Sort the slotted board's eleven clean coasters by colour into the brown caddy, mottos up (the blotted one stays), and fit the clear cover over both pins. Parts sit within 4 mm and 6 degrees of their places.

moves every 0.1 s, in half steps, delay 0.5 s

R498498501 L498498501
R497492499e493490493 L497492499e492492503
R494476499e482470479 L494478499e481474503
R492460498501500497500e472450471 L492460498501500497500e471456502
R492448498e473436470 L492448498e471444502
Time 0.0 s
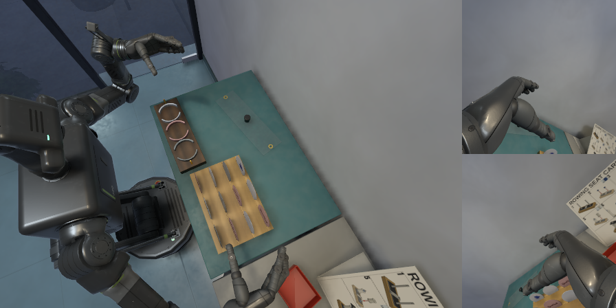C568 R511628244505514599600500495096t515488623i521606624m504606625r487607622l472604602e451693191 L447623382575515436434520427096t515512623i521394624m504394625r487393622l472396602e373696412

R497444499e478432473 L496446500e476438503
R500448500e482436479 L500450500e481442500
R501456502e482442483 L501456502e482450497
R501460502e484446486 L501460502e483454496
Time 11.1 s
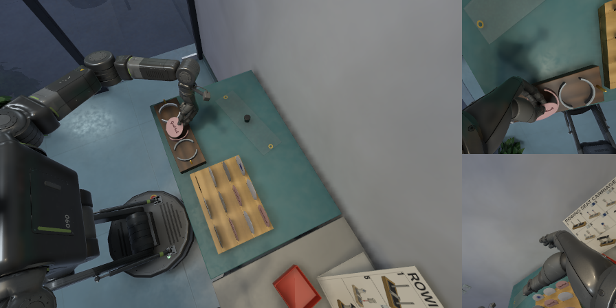C568 R507604220504514599600500496096t515488623i521606624m504606625r487607622l472604602e435659154 L446689362439554441461416462000t515460624i524447625m506448626r490457556l478458551e387642389

Lt500502500i500497500m500498500
Lt500505500i500494500m500493500r500501501l500501501
Lt500505500i500494500m500493500r500503503
Lr500502506l501502505
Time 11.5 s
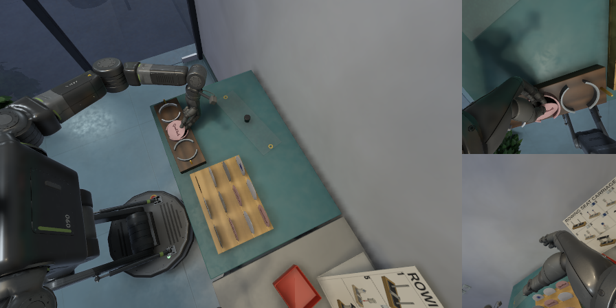C568 R507604220504514599600500496096t515488623i521606624m504606625r487607622l472604602e435659154 L446695363435543437470410470000t515462625i524447626m506447626r490457556l478458551e391645386

Lm500496500r500501504l500501504
Lm500496500r500500503l501502504
L498498501504500495500m500495500r500500502l500501505
L498496501515500483500r500500502
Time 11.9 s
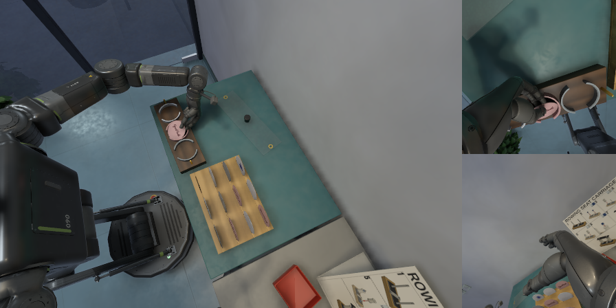C568 R507604220504514599600500496096t515488623i521606624m504606625r487607622l472604602e435659154 L446695363435542437470409470007t515465624i524442625m506443626r490458557l478459551e391645386

L501496502524500475500m501495501r500500502
L503498505527500471500r500500502
L505500508524500475500m501498501r500500502
L511500514520500480500r500500502
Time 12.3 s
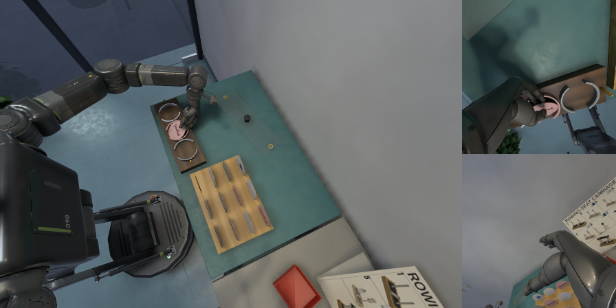C568 R507604220504514599600500496096t515488623i521606624m504606625r487607622l472604602e435659154 L446695363435543437469410470012t515467624i524439625m506441624r490460562l478461556e391645386

L519496519514500484500m500499501e494486506
L522486524508500490500m499501500
L514478517507500493500m499502500
L497474499507500493500
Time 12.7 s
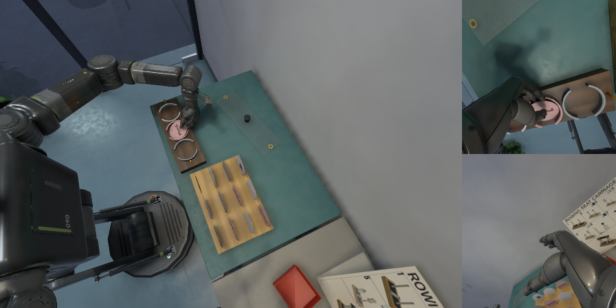C568 R507604220504514599600500496096t515488623i521606624m504606625r487607622l472604602e435659154 L447696364445564446454423456014t515468624i524439625m507437625r490460564l478461559e383643390

L483484487506500494500
L475506480
L482510479500500496500m500501500
L501484483499502491500
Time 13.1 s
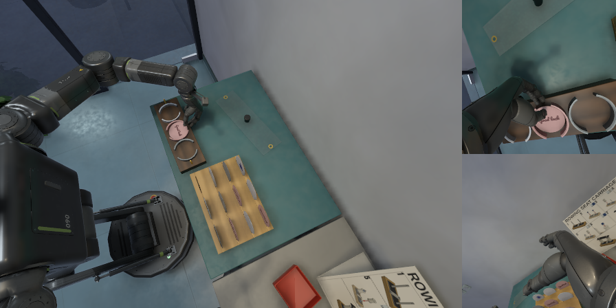C568 R507604220504514599600500496096t515488623i521606624m504606625r487607622l472604602e435659154 L451695368451573453447432449015t515468624i524439625m506436626r490460566l478461560e383641391

L521456477499504484500
L536446453500508474500
L545448429500510467500
L547456418500510462500
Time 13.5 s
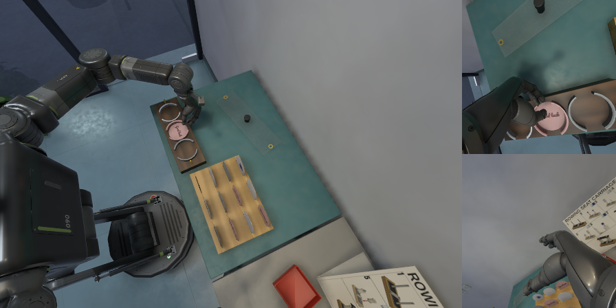C568 R507604220504514599600500496096t515488623i521606624m504606625r487607622l472604602e435659154 L448694365454577455445436446014t515468624i524439625m506438626r490460566l478461560e379641392

L545464414499510461500e521502492
L542474414498508463500e521506489
L541480412498508463500e528512484
L542484409500510462500
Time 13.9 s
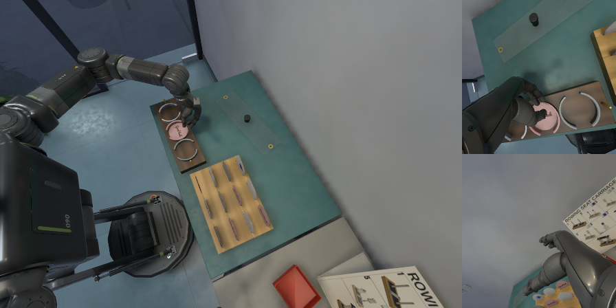C568 R507604221504514599600500496096t515488623i521606624m504606625r487607622l472604602e435659154 L454686358464583457434445449014t515468624i524439625m506439626r490460566l478461560e381639392

L541492405500510462500
L541498405499508465500
L537508413499506472500
L528518432499504484500
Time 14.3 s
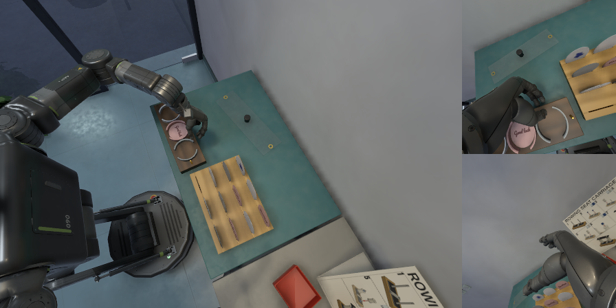C568 R507604220504514599600500496096t515488623i521606624m504606625r487607622l472604602e435659154 L465679339485590459418465454014t515468624i524439625m506439626r490460566l478461560e386641390

L516520459498502494500
L505510482498500497500
hold
hold
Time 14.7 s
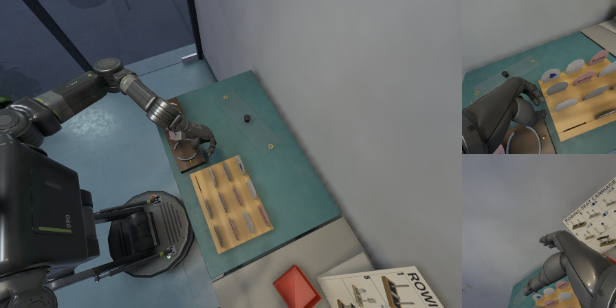C568 R507604220504514599600500496096t515488623i521606624m504606625r487607622l472604602e435659154 L475678319506591459409488460014t515468624i524439625m506439626r490460566l478461560e395647383

hold
hold
L500514496
L502530489t500497500i500503500m500503500e505510490
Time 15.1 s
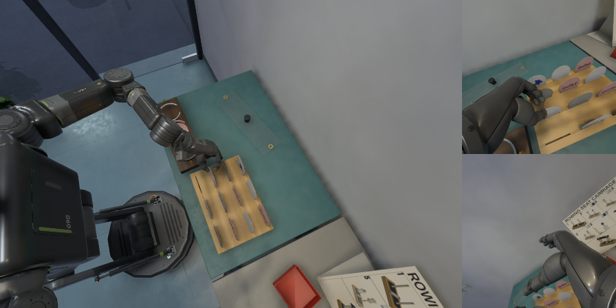C568 R508604220504514599600500496096t515488623i521606624m504606625r487607622l472604602e435659154 L479681311510590458408492461014t515468624i524439625m506439626r490460566l478461560e398650380

L502538485t500495500i500505500m500506500
L500532486t500495500i500506500
L499520491t500495500i500506500m500506500
L499506498t500495500i500506500m500506500
